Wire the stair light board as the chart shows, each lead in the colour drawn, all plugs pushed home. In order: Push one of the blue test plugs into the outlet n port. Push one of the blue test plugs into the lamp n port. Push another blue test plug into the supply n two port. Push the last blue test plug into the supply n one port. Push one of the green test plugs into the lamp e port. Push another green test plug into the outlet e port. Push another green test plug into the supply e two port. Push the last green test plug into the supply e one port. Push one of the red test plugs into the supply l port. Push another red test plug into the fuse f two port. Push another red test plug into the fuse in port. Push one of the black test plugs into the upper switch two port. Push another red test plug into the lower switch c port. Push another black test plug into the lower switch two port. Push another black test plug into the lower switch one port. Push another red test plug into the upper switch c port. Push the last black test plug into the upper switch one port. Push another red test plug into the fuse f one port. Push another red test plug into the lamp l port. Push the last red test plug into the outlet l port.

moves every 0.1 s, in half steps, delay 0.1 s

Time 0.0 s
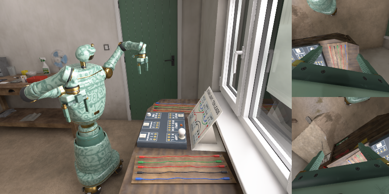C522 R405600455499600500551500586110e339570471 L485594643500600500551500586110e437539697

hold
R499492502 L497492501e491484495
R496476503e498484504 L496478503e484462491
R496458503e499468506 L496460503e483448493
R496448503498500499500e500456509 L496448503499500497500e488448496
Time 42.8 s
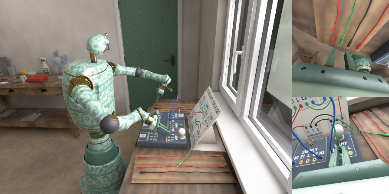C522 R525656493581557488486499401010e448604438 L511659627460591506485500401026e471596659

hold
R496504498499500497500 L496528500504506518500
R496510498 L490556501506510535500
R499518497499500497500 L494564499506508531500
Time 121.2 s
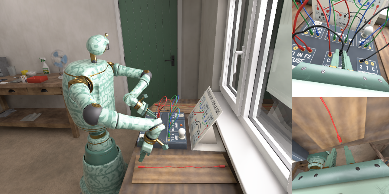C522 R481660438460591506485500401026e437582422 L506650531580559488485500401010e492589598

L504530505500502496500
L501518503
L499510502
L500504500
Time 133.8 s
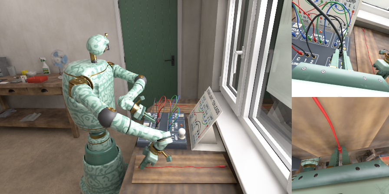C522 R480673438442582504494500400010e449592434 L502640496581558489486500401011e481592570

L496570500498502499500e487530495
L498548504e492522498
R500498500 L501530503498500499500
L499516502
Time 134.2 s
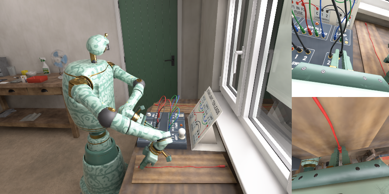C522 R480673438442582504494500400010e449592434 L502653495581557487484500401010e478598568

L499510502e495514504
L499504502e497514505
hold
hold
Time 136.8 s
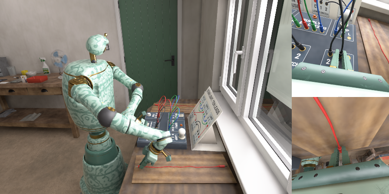C522 R480671438442582503494500400010e449591433 L503662495581557487484500401010e474606569

R463392505499500493500 L500496500
R442392507500500491500
R424404511501500489500 L495492502
R404430514500500491500 L478476504501500510500
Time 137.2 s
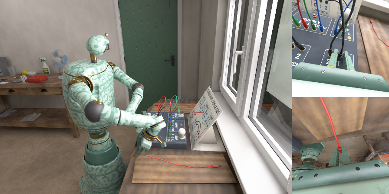C522 R473651439448585503494500400010e437577422 L503662495580558487484500401018e475606570

R389452517500502496500 L457456513504500518500
R377470518501502498500 L441446541505500525500
R376478519501500498500 L436448572504500530507e535492562
R386486518 L449458600505500528500
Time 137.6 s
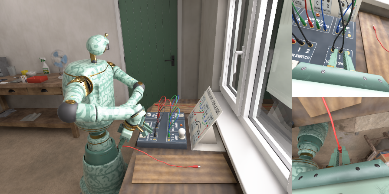C522 R452640442453588503494500400010e414573413 L495655499573567488484500401018e478605574

R411492518500500500500 L465470615506500523500
R484494521499504490500 L483484625504498518500
R559492525499508477500 L497492628504498514500
R609492534498510465500 L506498628503498511500
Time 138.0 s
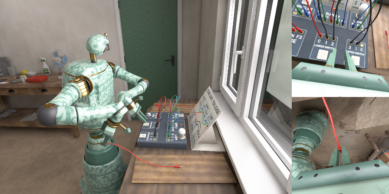C522 R436638446457590503493500400010e398574411 L487648521560579489484499401025e486603593

R620494542495510459500 L509500630503498511500
R621496554493508453500e568484509 L512500629505498516500e494490638
R617498565495506450500 L514500630506498523500
R605500579495502450500 L517500629506498531500
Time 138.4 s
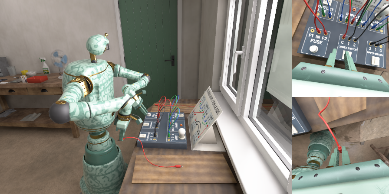C522 R459637454482598502486499401010e411571412 L489648548553584491484499401025e488601620

R591504592494500452500 L517500629508498536500
R579506602495500454500 L513502627507500542500
R574512603495500454500 L511506627508500545500
R574522590494500444500 L514510626508498545500
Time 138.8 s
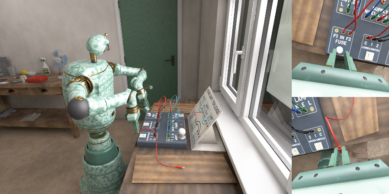C522 R479638472514599497485499401010e428571417 L492648574531595495485500401025e479595649

R576532575491500432500 L518510623506498544500
R570540547491500420500 L528510617505500541500
R558546527490498417500e520592527 L537510613505500537500
R539546512491498432500e506586523 L543512610506500535500
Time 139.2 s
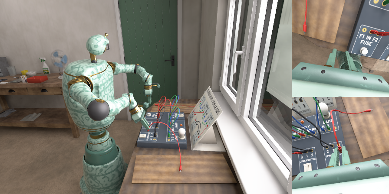C522 R495645487556582490484498401010e443581426 L497651600500600499485499401025e467588666

R524544506494498452500e502570522 L548512610505500537500
R512534504496498473500 L550516609506500535500
R504524502 L550518604507500533500
R498514499 L541518584506502526500
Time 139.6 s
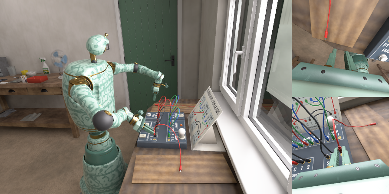C522 R501654488581557487485499401010e444595430 L507654623474597503486499401025e466587667

R498510499 L529518561504502518500
R498506499 L511518533504502509500
L498518512
L492514502503500499500
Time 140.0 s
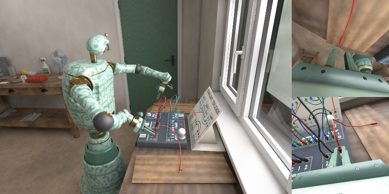C522 R501656488582556487486499401010e444596430 L513657636460591505485499401025e471589662

L492508498
hold
L498500499
hold
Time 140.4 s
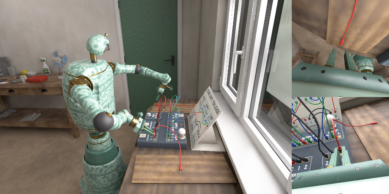C522 R501656488582556487486499401010e444596430 L512660636460591506486500401025e470590662

hold
R500504500 L496528500503506520500
R500512500502500501500 L494556499506510535500
R500520500 L495564497504510530500
R500518500 L496552498503504515500
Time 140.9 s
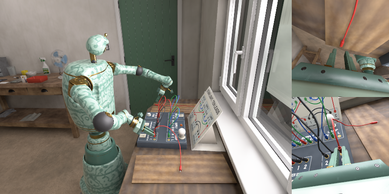C522 R501657488582557488485499401010e444597431 L511665636449586509482500402025e475594655

R497512501 L496536500
R497512501 L497526501
R497510501501500503500 L500514500
L501506498
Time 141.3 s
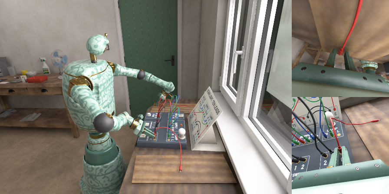C522 R501660488582556488485500401010e444598431 L510674636443582511480500402025e478599649

hold
hold
R500514500 L501502498498502499489
R500526500500500500500 L501500498498502499474
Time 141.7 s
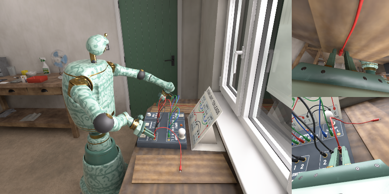C522 R501661488582556488485500401010e444598431 L510674636443581512480500402025e478600648

R498528499
R498528499
hold
R500520500
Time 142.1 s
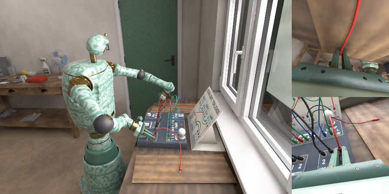C522 R501662488583554487485500401010e443600432 L510674636444582512480500402010e478600648

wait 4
L503500499
hold
hold
R500510500 L500474500
R500502500501500507510 L496446500
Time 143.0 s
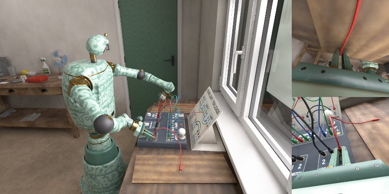C522 R501662488583554487485499401010e443600432 L510673636444582511480500402010e478600648

R500500500502500505509 L485418503499500497500
R500496500 L470402504500498496500
R498494499 L453396507498498492500
R495492502499500502500 L436406509496500491500
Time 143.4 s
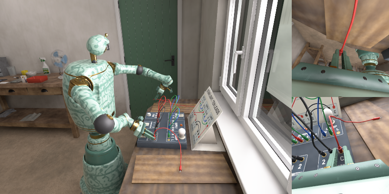C522 R501663488582556488485500401019e444600432 L507656637447584511480501402010e474590658

R478476504500500509500 L418426513498500492500
R455456503506504519500e493468483 L403446516498500495500
R447444489522522535500 L391464516499500497500
R447442476538544548506 L387476516498500499500
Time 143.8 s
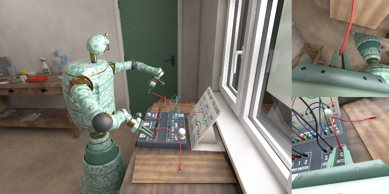C522 R495656489576564488483501402019e443596430 L490642639453588510479500402010e459581673

R455450466547560548500 L384484517
R465458460548570542500 L385488515499498502500
R473466458545578535500 L395492514500498500500
R478472456540584531500e480456482 L418494508
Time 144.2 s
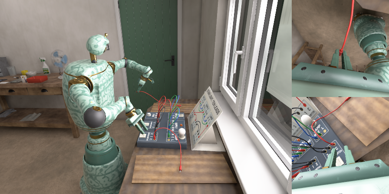C522 R487646482546588486440520423025e437586423 L467639643454588509480500402010e440576683

R483478457536590522500 L481492485498496499500
R489484458532592513500 L543488457498492495500
R501494460526594503500 L580486432498492487500
R512500461521594495500 L586488417497494480500
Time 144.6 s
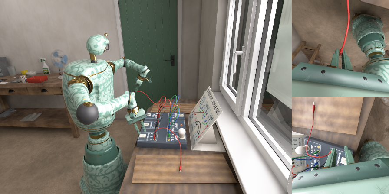C522 R483642473526596487405523480025e432579419 L466637638457590507483500401010e436575684

R523504462517594489500 L580492407496498473500e582508467
R533506463517594486500 L576494398494500465500e577504462
R544508465515594485500 L571496393493500458500
R549510465513594484500 L566498390492500452500
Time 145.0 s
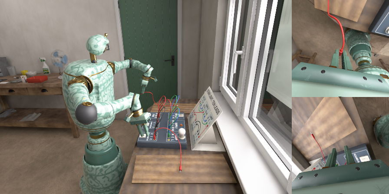C522 R489643465523596483417529547025e431578419 L483635618476597504485501401010e454577677

R553510465514594483500 L559500386490500442500
R555510466513594480500 L552504383489500435500
R557510465511594479500 L542508380489500428500
R557512465512594477500e532498520 L537514381488500421500
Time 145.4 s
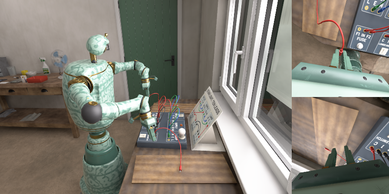C522 R500646458521595476470530591025e436579422 L495636594516599499485501401010e467581667

R560514464512592477500 L544520394486500413500
R563514463511592476500 L555528411484502412500
R565516464510592473500 L565546451485502426500
R565516464508592473500 L567564490489502444500
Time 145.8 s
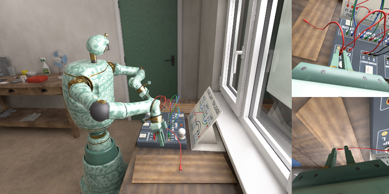C522 R513649450518594470538522590025e444580427 L505641574567573491486501401010e477595652

R566518463508592473500 L547564510494504465500
R564520462505588473500 L527552510497504480500
R554522463503570477500 L511536506e495506502
R540522467502550483500 L503524504
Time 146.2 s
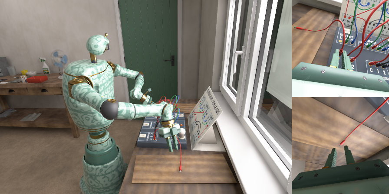C522 R527653442514592463587506549025e453583435 L514653574582556487485500401010e473604652

R523518474501526489500 L499514502
R509516482 L499508502
R503510490499500497500
R501506494 L497500501
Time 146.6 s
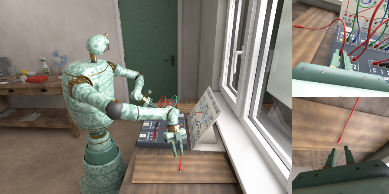C522 R531657437513592462594501533025e457586440 L514656575582556487484500401010e473605652

hold
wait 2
L500500500
R499504497496500498510
R504530484482506495500 L497504501499500502500
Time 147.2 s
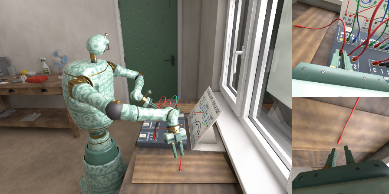C522 R531658436513591462594500533025e457587440 L514656575582556487484500401010e473605652

R508556473469510490500 L497510501
R508564477473508490500 L499516502501500503500
R504558488485504494500 L500518500
R498542495 L498514499
